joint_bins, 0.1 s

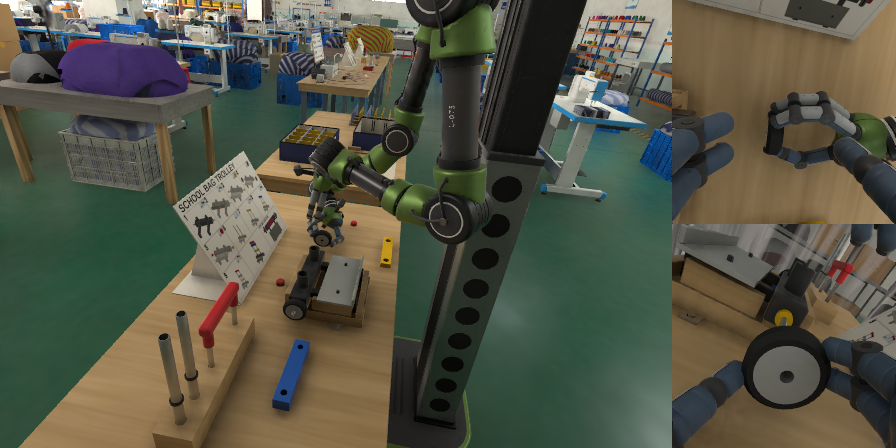R joints 11 1 53 40 -106 -78, 315 -59 60, 1 99 -11, 84 5 54, 49, tips 0 -33 145, 12 33 146, -12 33 146. L joints -33 -21 119 40 -60 115, 338 -32 178, 20 -22 -95, 5 -97 23, 67, tips 0 43 145, 12 -42 147, -12 -42 147. Torso joints 707. Base. Camera 137 957 685, 12 -87 -49, -98 -18 7

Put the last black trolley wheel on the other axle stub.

128 129 125 129 128 127 68 128 128 128 128 128 128 128 128 128 127 128 128 128 128 128 137 128 128 128 128 128 128 128 128 128 128 128 128 128
